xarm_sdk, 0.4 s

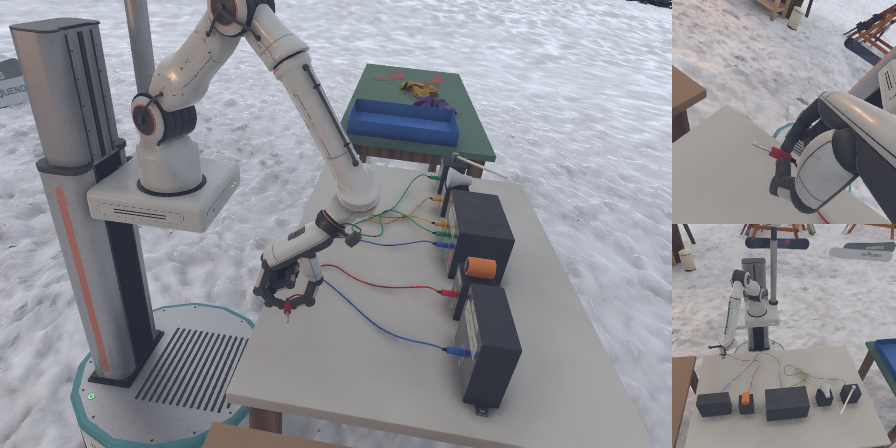R 430 -286 77, 4 -17 -98, -99 -15 -2, 0, tips 25 52 154, 26 81 156, 9 63 89, -14 60 80, -31 59 72. Base. Camera 567 -987 716, -6 86 -51, 99 12 8
arm.set_servo_cartesian([429.8, -285.6, 77.4, -179.1, -10.0, -81.7])
arm.set_gripper_position(0)
arm.move_thumb(24.5, 51.8, 153.6)
arm.move_index(26.2, 81.2, 156.0)
arm.move_middle(9.3, 63.0, 89.0)
arm.move_ring(-14.4, 59.7, 80.0)
arm.move_little(-31.1, 59.1, 72.3)
base.move(0.0, 0.0, 0.0)

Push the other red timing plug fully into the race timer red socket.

arm.set_servo_cartesian([493.6, -194.8, 92.6, -177.0, -9.9, -60.9])
arm.move_thumb(26.5, 62.7, 149.5)
arm.move_index(27.8, 71.4, 151.3)
arm.move_middle(9.3, 62.9, 88.9)
arm.move_ring(-14.4, 61.1, 79.3)
arm.move_little(-31.0, 59.8, 72.5)
base.move(0.1, 0.0, 0.0)
